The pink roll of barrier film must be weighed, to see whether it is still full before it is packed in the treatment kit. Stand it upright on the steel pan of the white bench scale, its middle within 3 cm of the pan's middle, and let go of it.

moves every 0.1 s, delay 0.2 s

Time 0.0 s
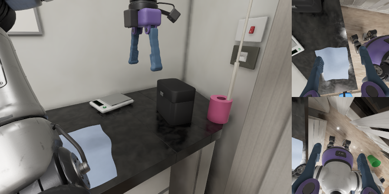C522 R560513285500600500554500416100e564477207 L498520352500600500554500416100e426487322

hold
L506501505501500499500e503502506
L514503512502499498500e508505515
L524506520503498496500e514504518
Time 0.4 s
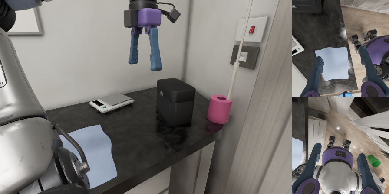C522 R560513285500600500554500416100e565477207 L499521353501600500554500416100e427487323

L533509527504498494500e519505522
L538510530504498493500e523506523
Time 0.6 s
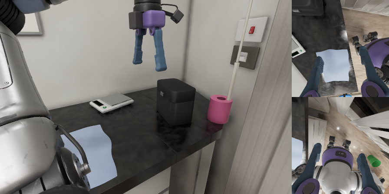C522 R560513285500600500554500416100e564477207 L504522357503600502556500417100e430488327

L540510532505498493500
L540510533506498493500e526505518
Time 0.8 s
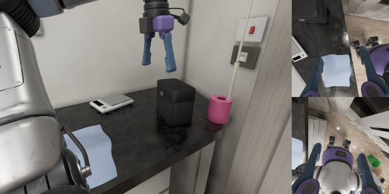C522 R560513285500600500554500416100e564477207 L512524364508600505557500418100e435489333

L540510532506499492500e525508520
L540511532505498491500
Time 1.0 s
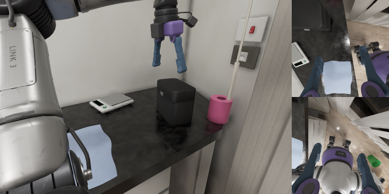C522 R560513285500600500554500416100e564477207 L519526370511599509558500418100e439489334

L540511533506498492500
L541511532507498492500
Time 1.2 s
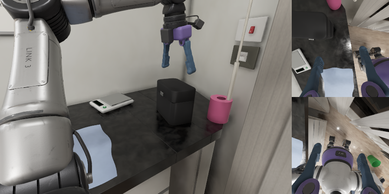C522 R560513285500600500554500416100e564477207 L528528377517598512559500419100e445491338

L541512531507498491500e525511515
L541514531507499491500e524513515
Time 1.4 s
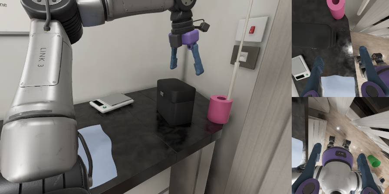C522 R560513285500600500554500416100e564477207 L537531384522596517560500420100e451491341

L540516531507499491500
L540518529508498490500
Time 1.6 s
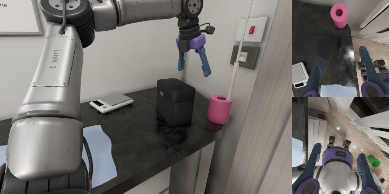C522 R560513285500600500554500416100e564477207 L548535393529593523561500421100e460494346

L540520527509498489500
L538524525510498487500e515518512
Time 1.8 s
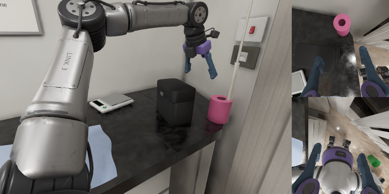C522 R560513285500600500554500416100e564477207 L557539399535590528563500422100e466496348

L536528523511498486500e510519512
L532531516511498486500
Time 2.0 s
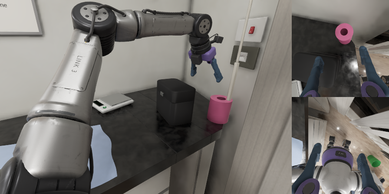C522 R560513285500600500554500416100e564477207 L565544405542584535564500423100e470500350

L526532507512499487500
L518527498510500489500e500507505
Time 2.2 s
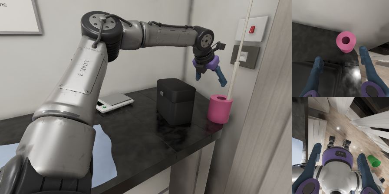C522 R560513285500600500554500416100e564477207 L572551409549576542565500424100e473503352

L510519493506501492500e497506504
L505511494503501495500e498501501
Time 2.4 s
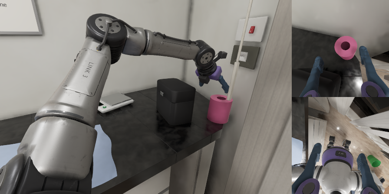C522 R560513285500600500554500416100e564477207 L577558409555569548566501424100e473505353

L503505495502501498500e500500500
L501502498
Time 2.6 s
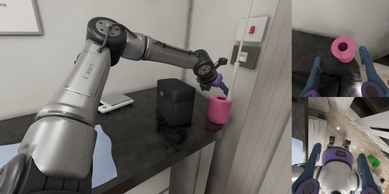C522 R560513285500600500554500416100e565477207 L578560407558565549565500424100e473505353

hold
hold
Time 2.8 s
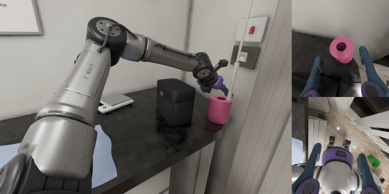C522 R560513285500600500554500416100e564477207 L578561407558564550565500424100e473505353

hold
L500502500
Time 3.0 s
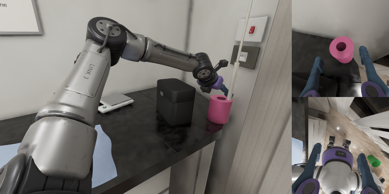C522 R560513285500600500554500416100e564477207 L578561407558564550565500424100e473505353

L504511502
L509522505
L512529507
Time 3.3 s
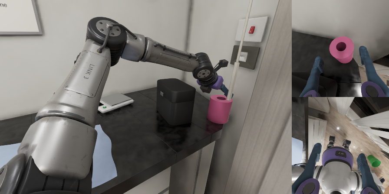C522 R560513285500600500554500416100e564477207 L578562407558564550565500424100e474506353

L511530509
L509526507
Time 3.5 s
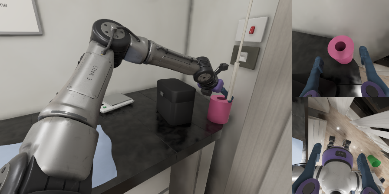C522 R560513285500600500554500416100e564477207 L580566408558565549565500424100e476507354

L507520506
L506514505
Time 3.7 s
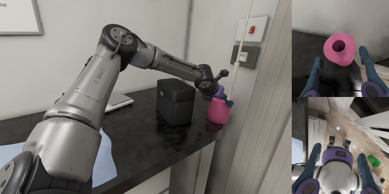C522 R560513285500600500554500416100e564477207 L583574410558565549565500424100e482511355

L504510503
L503507502
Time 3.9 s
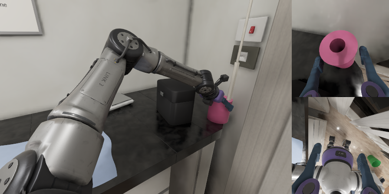C522 R560513285500600500554500416100e564477207 L585578412558565549565500424100e484513355

L501504502
hold
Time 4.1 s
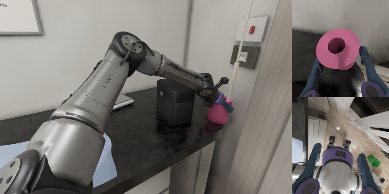C522 R560513285500600500554500416100e564477207 L585580412558565549565500424100e486514355

L500500500
L500500500500499499460
